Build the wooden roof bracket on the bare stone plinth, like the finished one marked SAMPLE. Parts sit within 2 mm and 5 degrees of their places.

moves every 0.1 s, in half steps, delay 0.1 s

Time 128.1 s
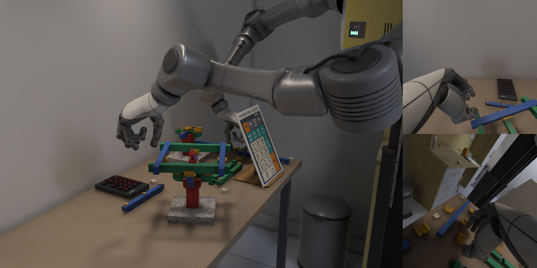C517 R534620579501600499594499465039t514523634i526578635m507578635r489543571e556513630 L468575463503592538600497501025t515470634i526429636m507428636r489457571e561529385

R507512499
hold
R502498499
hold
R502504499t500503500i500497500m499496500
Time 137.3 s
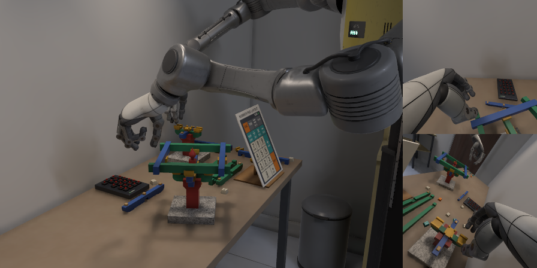C517 R478588586501600500456500410036t514525634i526576635m507577636r489543571e556486634 L468575463503592538600497501025t515470634i526429636m507428636r489457571e561529385

R502460499
R502480499
hold
hold
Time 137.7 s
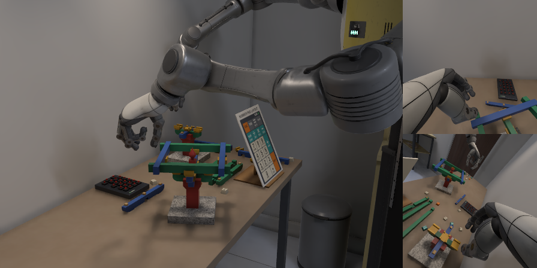C517 R478581586501600500456500410036t514525634i526576635m507577636r489543571e556483634 L468575463503592538600497501025t515470634i526429636m507428636r489457571e561529385

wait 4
R504498499
hold
hold
hold
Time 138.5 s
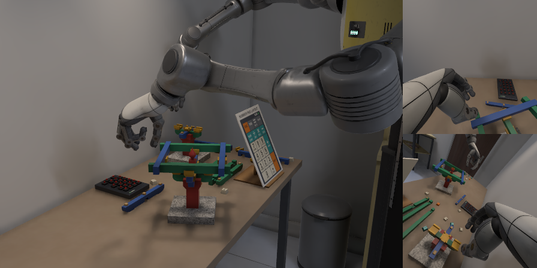C517 R479581586501600500456500410036t514525634i526576635m507577636r489543571e556483634 L468575463503592538600497501025t515470634i526429636m507428636r489457571e561529385

B499498496
B496494483
B491488466
B487483451
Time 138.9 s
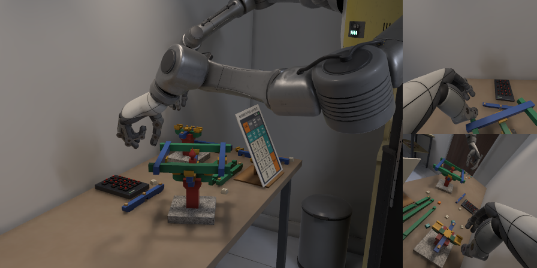C517 R484581596501600500452501412036t514525634i526576635m507577636r489543571e565483641 L467575473505592539600496496025t515470634i526429636m507428636r489457571e556529392

B484480441
B483478435
B483478437
B485481445
